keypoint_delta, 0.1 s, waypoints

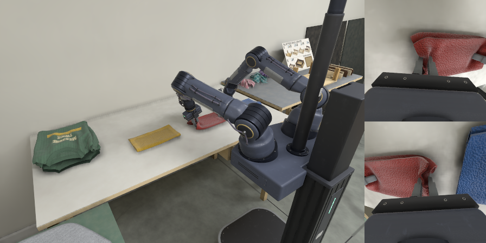R 241 751 1369, -27 95 -16, 80 31 51, 15. L 69 749 1260, 27 95 18, 80 -32 51, 12. Base. Camera 1589, -1 50 87, 100 3 0

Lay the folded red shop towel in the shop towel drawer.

R500490500505502503496498497 L500490501495502495505498501 B501500500
